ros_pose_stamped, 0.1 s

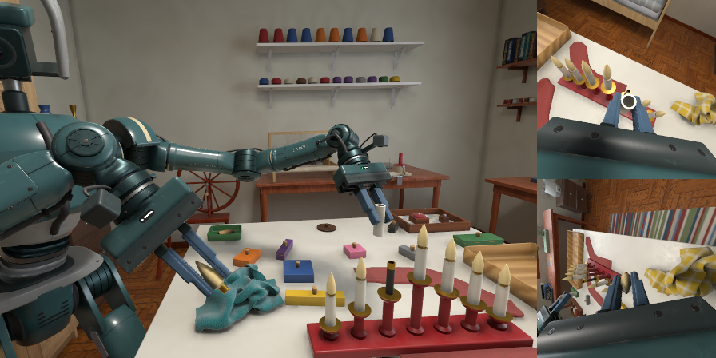R 528 -2 1020, 61 29 -74, -36 -73 -58, 17. L 666 345 1010, 53 -46 -72, -66 -76 0, 20. Base. Camera 754 -232 1206, -51 84 -20, 86 52 -3
right_pose: {position: {x: 0.5284, y: -0.0021, z: 1.0195}, orientation: {x: -0.891, y: 0.276, z: -0.265, w: 0.245}}
right_gripper: {position: 0.0170}
left_pose: {position: {x: 0.6661, y: 0.3452, z: 1.0105}, orientation: {x: 0.868, y: -0.324, z: 0.353, w: 0.132}}
left_gripper: {position: 0.0197}
base: {forward: 0.0000, left: 0.0000, turn_left: 0.000}

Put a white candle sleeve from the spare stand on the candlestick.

right_pose: {position: {x: 0.5285, y: -0.0021, z: 1.0194}, orientation: {x: -0.891, y: 0.276, z: -0.264, w: 0.246}}
right_gripper: {position: 0.0142}
left_pose: {position: {x: 0.6899, y: 0.3145, z: 1.0025}, orientation: {x: 0.859, y: -0.347, z: 0.349, w: 0.142}}
left_gripper: {position: 0.0159}
